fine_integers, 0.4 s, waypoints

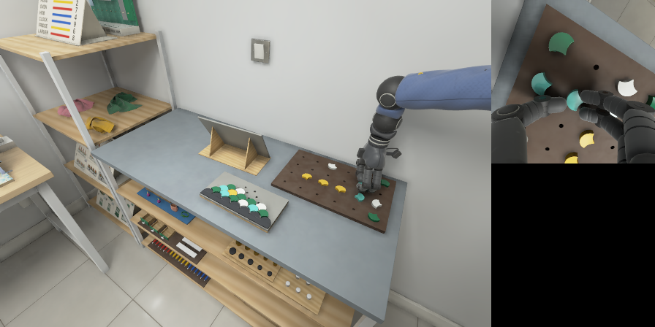R 827 -340 22, -4 0 -100, -100 1 4, 20, tips 0 -22 158, 15 20 160, -15 21 160. Camera 143 5 629, 78 10 -62, 13 -99 -1
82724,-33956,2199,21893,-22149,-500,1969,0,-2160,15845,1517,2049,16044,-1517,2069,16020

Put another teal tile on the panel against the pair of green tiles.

82726,-33954,1999,21729,-22213,-520,1402,0,-2037,15850,1517,1645,16044,-1517,1733,16021
